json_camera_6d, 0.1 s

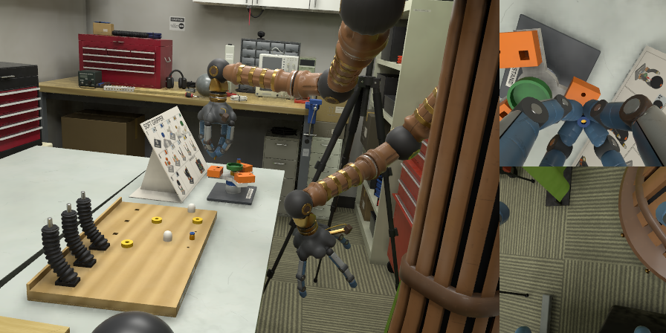R 240 323 1426, 36 76 53, -70 60 -38, 195, tips 0 -110 179, 109 0 179, 0 109 179, -109 0 179. L -121 -52 1589, -7 96 28, -46 22 -86, 8, tips 0 14 178, 13 0 178, 0 -13 178, -15 1 178. Base. Camera 1311, 7 -96 -28
{"right": {"position": [0.240, 0.323, 1.426], "rotation": [0.616, 0.234, -0.753, -0.699, 0.603, -0.385], "gripper": 0.195, "thumb": [0.000, -0.110, 0.179], "index": [0.109, 0.000, 0.179], "middle": [0.000, 0.109, 0.179], "ring": [-0.109, 0.000, 0.179]}, "left": {"position": [-0.121, -0.052, 1.589], "rotation": [0.887, 0.186, -0.422, -0.456, 0.220, -0.862], "gripper": 0.008, "thumb": [0.000, 0.014, 0.178], "index": [0.013, 0.000, 0.178], "middle": [0.000, -0.013, 0.178], "ring": [-0.015, 0.001, 0.178]}, "base": [0.000, 0.000, 0.000]}

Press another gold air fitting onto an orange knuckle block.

{"right": {"position": [0.240, 0.323, 1.426], "rotation": [0.616, 0.233, -0.753, -0.698, 0.604, -0.384], "gripper": 0.195, "thumb": [0.000, -0.110, 0.179], "index": [0.109, 0.000, 0.179], "middle": [0.000, 0.109, 0.179], "ring": [-0.109, 0.000, 0.179]}, "left": {"position": [-0.122, -0.047, 1.590], "rotation": [0.887, 0.186, -0.422, -0.457, 0.221, -0.862], "gripper": 0.000, "thumb": [0.000, 0.003, 0.172], "index": [-0.005, 0.000, 0.167], "middle": [0.000, 0.004, 0.168], "ring": [0.002, -0.001, 0.168]}, "base": [0.000, 0.000, 0.000]}
